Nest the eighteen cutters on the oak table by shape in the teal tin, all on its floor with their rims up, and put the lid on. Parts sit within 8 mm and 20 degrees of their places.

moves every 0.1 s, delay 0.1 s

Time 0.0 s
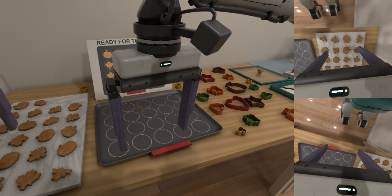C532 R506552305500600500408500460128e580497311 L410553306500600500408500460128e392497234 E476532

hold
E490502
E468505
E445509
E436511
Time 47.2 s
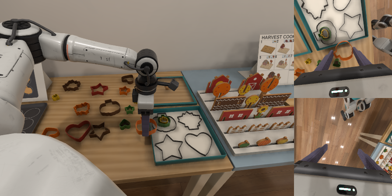C540 R610549214500600500473500596128e609516147 L504609346499600499495499400080e429526338 E540540

L542501539502509499500
L532505531501507499500
L519513518501504499500
L508516509
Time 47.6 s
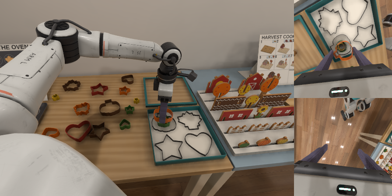C540 R610549214500600500473500596128e609516147 L520611361500600499483499401080e448527342 E540540

L501513504e503501500
L500508501e501499500
L500503500500501500500
hold
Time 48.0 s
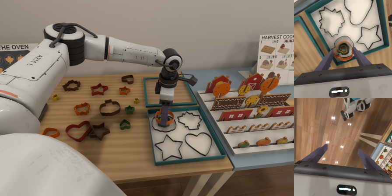C540 R610549214500600500473500596128e609516147 L522616362500600500483500402080e452529343 E540540

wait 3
L499501501
L499503501
L499506500
L500508500
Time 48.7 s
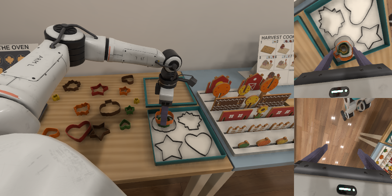C540 R610549214500600500473500596128e609516147 L522616362500600500482500402080e452529343 E540540

L500510500
L500511500
L500511500
L500510500
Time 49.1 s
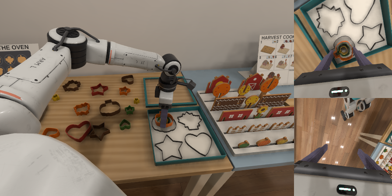C540 R610549214500600500473500596128e609516147 L522621362500600500482500402080e452531343 E540540

L500507500
L500504500
L500502500
hold
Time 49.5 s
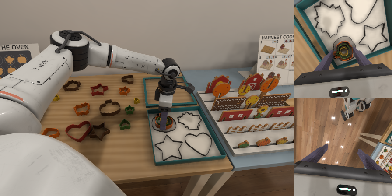C540 R610549214500600500473500596128e609516147 L522624362500600500482500402080e453533343 E540540

hold
L500501500500500500513
hold
hold
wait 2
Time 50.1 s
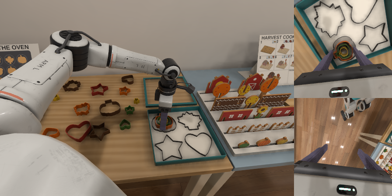C540 R610549214500600500473500596128e609516147 L522624362500600500482500402093e453533343 E540540

hold
L500497500
L500493500
L500484500
L499473500
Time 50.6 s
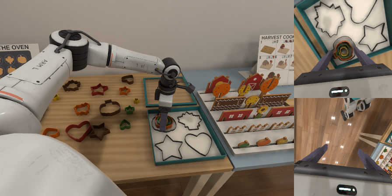C540 R610549214500600500473500596128e609516147 L522623362500600500482500402093e453532343 E540540

L490471503
L475479508
L459489514
L446496519499501500500
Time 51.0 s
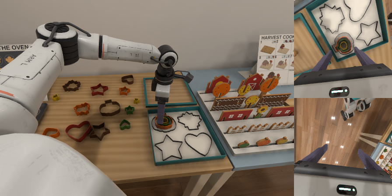C540 R610549214500600500473500596128e609516147 L516612364500600501482501402093e446528342 E540540

L438499521
L436500521500501500500e454502486
L436500521e458502484
L436501521500501501500e463504483
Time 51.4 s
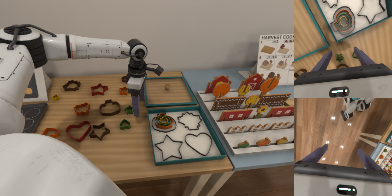C540 R610549214500600500473500596128e609516147 L490611373501600500481500402093e425529337 E540540

L439501521500501501500
L444500519
L456500514
L474501508
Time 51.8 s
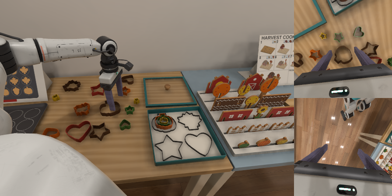C540 R610550214500600500473500596128e609516147 L464611382501600500479500402093e410531330 E540540

L488505504
L497512502500501501500
L500515501
L500512500
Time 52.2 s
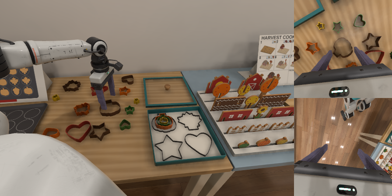C540 R610550214500600500473500596128e609516147 L456614384500600500479500402093e408533328 E540540

L500508500
hold
hold
hold
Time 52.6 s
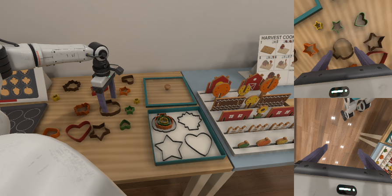C540 R610550214500600500473500596128e609516147 L456618384500600500479500402093e408533329 E540540

L500501500500499500513
L500503500
L500505500
L500506500
L500509499500499500500
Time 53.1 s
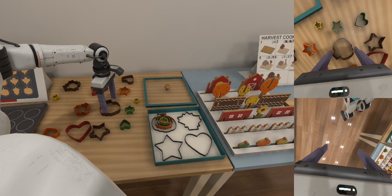C540 R610550214500600500473500596128e609516147 L456619384500600500480500402099e409533329 E540540

L500511499
L500511500
L500510500
L501507501
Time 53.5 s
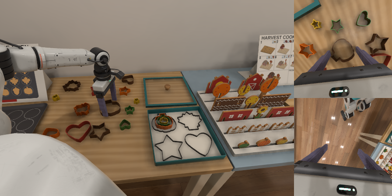C540 R610550214500600500473500596128e609516147 L456623384500600500480500402106e409534329 E540540

L501504501
L500502500
hold
hold
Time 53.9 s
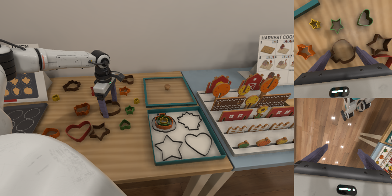C540 R610550214500600500473500596128e609516147 L456625384500600500480500402106e410534330 E540540

hold
L500500500500500500478
hold
hold
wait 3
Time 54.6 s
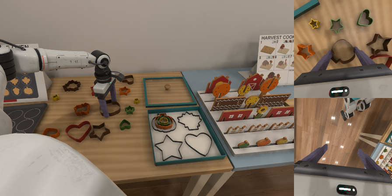C540 R610550214500600500473500596128e609516147 L456625384500600500480500402091e410534330 E540540

L500497500
L500492500500500500492
L501483500
L502472499
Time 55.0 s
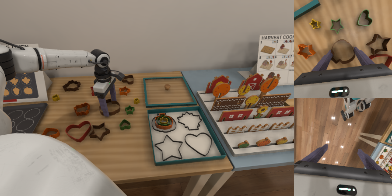C540 R610550214500600500473500596128e609516147 L456624384500600500480500402091e410534329 E540540

L511468496500502500500
L525473490500503500500
L542482485500505500500e515491509
L555492481500506500500e525491515
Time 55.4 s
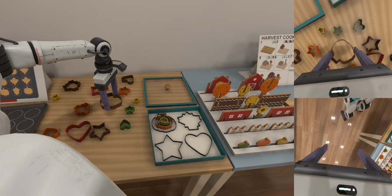C540 R610549214500600500473500596128e609516147 L462612382500600501478501402091e409532329 E540540

L562498478499507500500e534491518
L564501476499508500500
L565500476500508499500
L564500476500507499500
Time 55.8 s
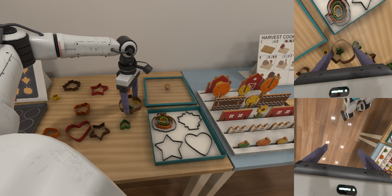C540 R610549214500600500473500596128e609516147 L488609373500600500468500405091e424528337 E540540

L561500478500507499500
L557501480500506499500
L545505484500505499500
L527511490500503499500e524501502
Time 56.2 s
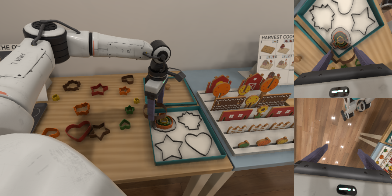C540 R610549214500600500473500596128e609516147 L515609363500600500458500409091e444527342 E540540

L512515496
L503513499
L500509500
hold
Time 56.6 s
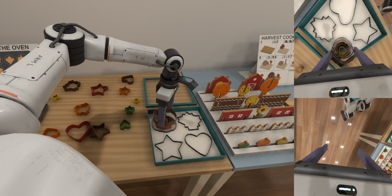C540 R610550214500600500473500596128e609516147 L523615360500600500456500410091e452529343 E540540

hold
L499500500500501500500
hold
hold
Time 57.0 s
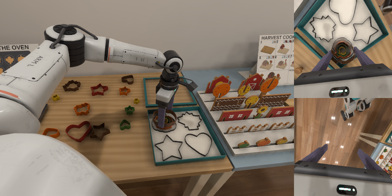C540 R610550214500600500473500596128e609516147 L523616360501600500455500411091e451530343 E540540

hold
L501501500
L501503500500501500500
L500506500
L500508500500501500500
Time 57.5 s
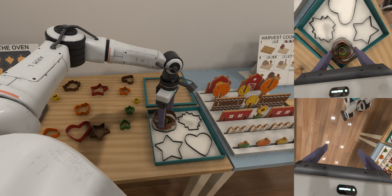C540 R610550214500600500473500596128e609516147 L523617360501600500454500411091e452530343 E540540

L500510500
L500511501
L500510501
L500509500
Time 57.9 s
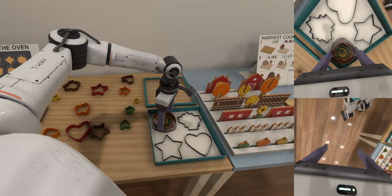C540 R610550214500600500473500596128e609516147 L523622360501600500454500411091e453532343 E540540

L500507500
L500505500
hold
hold
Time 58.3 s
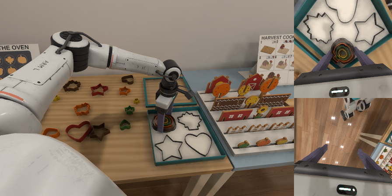C540 R610550214500600500473500596128e609516147 L523625360501600500454500411091e453533343 E540540

L500500500500500500511
hold
hold
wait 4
L500496500
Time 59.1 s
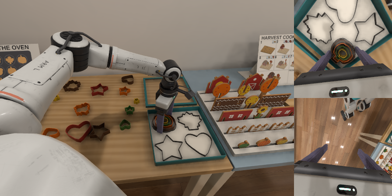C540 R610550214500600500473500596128e609516147 L523625360501600500454500411102e453533343 E540540

L500490500
L500479499
L496471498
L486474495499502500500
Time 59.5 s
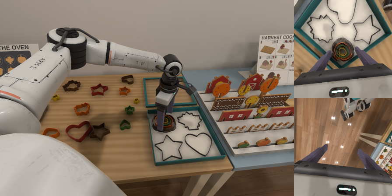C540 R610550214500600500473500596128e609516147 L523618360501600500454500411102e452531343 E540540

L474481490499505500500
L459490483498507499500
L447497478497509499500
L441500476496510499500e440503482
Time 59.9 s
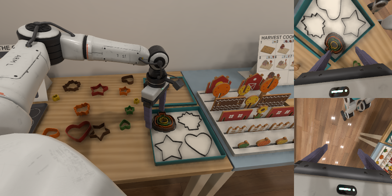C540 R610550214500600500473500596128e609516147 L508611354502600498446500416102e438528341 E540540

L440501475496510499500e441504476
L441501475496510499500
L440501475496511499500
L440501475496511499500
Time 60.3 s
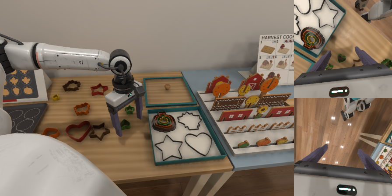C540 R610549214500600500473500596128e609516147 L482611343504600493434498425102e411531330 E540540

L440501475496510499500
L440501475497510499500
L439500475497510499500e462517439
L439500475496510499500e469517436
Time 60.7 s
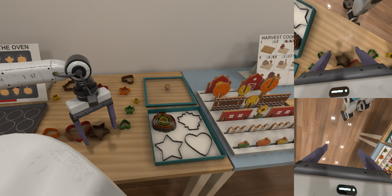C540 R610549214500600500473500596128e609516147 L456611332506599488423497437102e388538308 E540540

L440501475496510499500e477512437
L440501475497510499500e484508437
L439500475497510499500e490504439
L439500475497510498500e494489443
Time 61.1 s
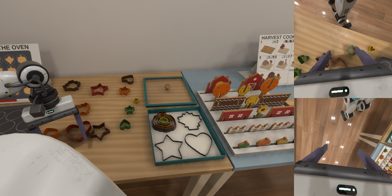C540 R610549214500600500473500596128e609516147 L430611321507598483414498449102e377544278 E540540

L440501475497510498500e498474453
L444501478497510498500e500471463
L452500481497508499500e502482473
L467499487498505500500
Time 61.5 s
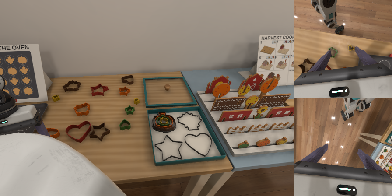C540 R610550214500600500473500596128e609516147 L405611311509597478407500462102e376536257 E540540

L483500493499503500500
L493503498
L498506500
L500506501
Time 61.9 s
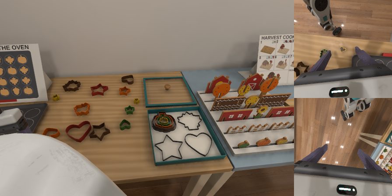C540 R610549214500600500473500596128e609516147 L398612308509597477406500466102e377534251 E540540

L501505501
L500503500
hold
hold
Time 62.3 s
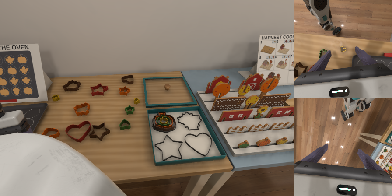C540 R610549214500600500473500596128e609516147 L398614308508597477406500466102e376535252 E540540

hold
L500501500500500500460
L501502499500500500460
L501503499500500500460
L501504499500500500460e499496500
L500506499501500500474e500491500
